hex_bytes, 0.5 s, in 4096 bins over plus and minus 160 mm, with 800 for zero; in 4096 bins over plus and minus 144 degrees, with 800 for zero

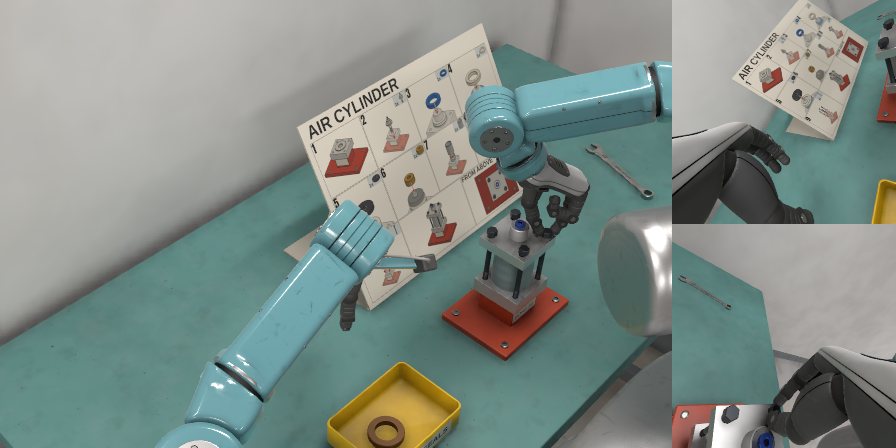R 298 835 948, 0 100 0, 99 0 11, 2, tips 15 34 124, 16 57 126, 7 45 63. L 5 833 806, 0 100 0, 26 0 -97, 57, tips 15 -10 124, 21 -83 126, 4 -83 125. Base. Camera 1005, 0 66 75, 100 0 0

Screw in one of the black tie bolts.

8068017FE80180054EE917EA79F8107ED86C80D800800800800800800800800800650800800800800800800800800800800800800
